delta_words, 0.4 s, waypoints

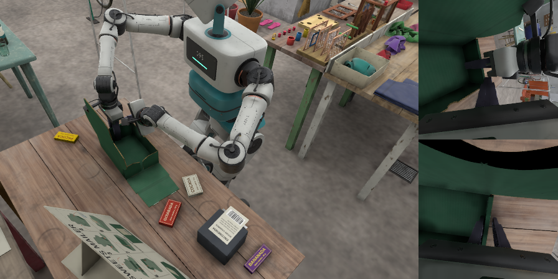R -343 899 887, 0 100 0, -63 0 78, 24. L -287 817 902, -55 60 58, -36 -80 49, 0. Base. Camera 1722, 4 71 70, 100 -6 0

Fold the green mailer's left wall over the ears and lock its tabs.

R right 3 down 1 near 6 close 17 L right 39 up 9 near 73 tipnear 5 tipright 5 open 1 B500500500
